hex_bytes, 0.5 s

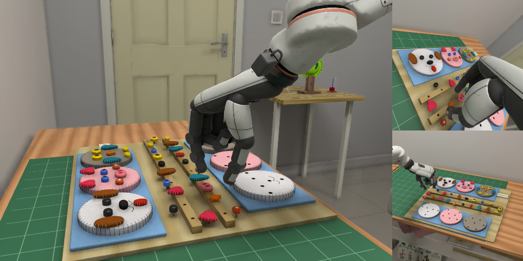R 37 220 555, -6 100 4, -76 -8 65, 22, tips 21 36 176, 22 98 178, 9 62 106, -14 57 94, -31 56 85. Base. Camera 321, 0 26 96, 100 -1 0

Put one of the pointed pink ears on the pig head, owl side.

96C7209428027C9A42D64800800800800800800800800800800800800800800800800800800
